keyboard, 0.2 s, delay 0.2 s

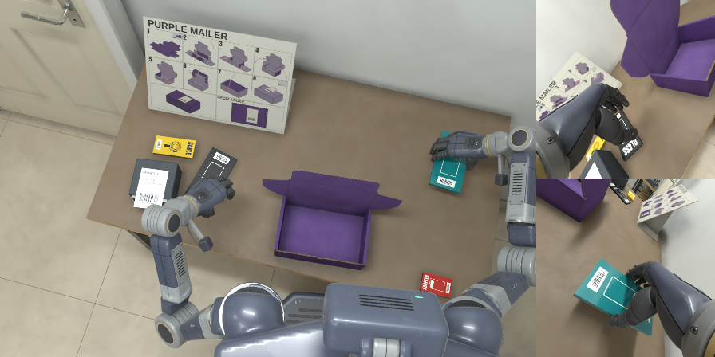R 501 1423 522, -2 100 0, -95 -2 31, 81, tips 15 -1 125, 21 94 126, 4 95 125, -13 95 122, -28 91 109. L -135 1344 379, 9 99 10, -69 14 -71, 47, tips 15 -16 124, 21 -77 125, 4 -78 125, -13 -78 121, -28 -80 109. Base. Camera 2279, -1 95 32, 100 1 0

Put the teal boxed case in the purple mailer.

R> a18 r40 s12 e6 x15
